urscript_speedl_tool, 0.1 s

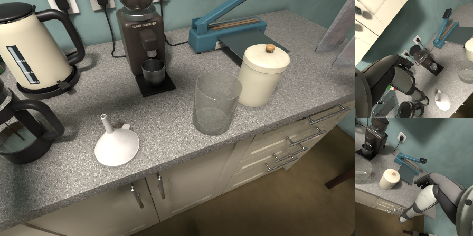R 341 32 259, 0 100 0, -16 0 99, 81, tips 13 -10 103, 18 89 104, 3 90 105, -11 90 102, -24 88 86. L -68 -41 255, 0 100 0, 16 0 -99, 81, tips 13 10 103, 18 -89 104, 3 -89 105, -11 -90 102, -24 -88 86. Camera 389, 0 76 64, 100 0 0

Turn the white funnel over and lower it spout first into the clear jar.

speedl(in_tool([0.000, 0.001, 0.000, 0.00, 0.00, 0.00]), a=5) # right
rq_move(0) # right
set_thumb([0.000, 0.000, 0.000]) # right
set_index([0.000, 0.000, 0.000]) # right
set_middle([0.000, 0.000, 0.000]) # right
set_ring([0.000, 0.000, 0.000]) # right
set_little([0.000, 0.000, 0.000]) # right
speedl(in_tool([0.000, 0.000, 0.001, 0.00, 0.00, 0.00]), a=5) # left
rq_move(0) # left
set_thumb([0.000, 0.000, 0.000]) # left
set_index([0.000, 0.000, 0.000]) # left
set_middle([0.000, 0.000, 0.000]) # left
set_ring([0.000, 0.000, 0.000]) # left
set_little([0.000, 0.000, 0.000]) # left
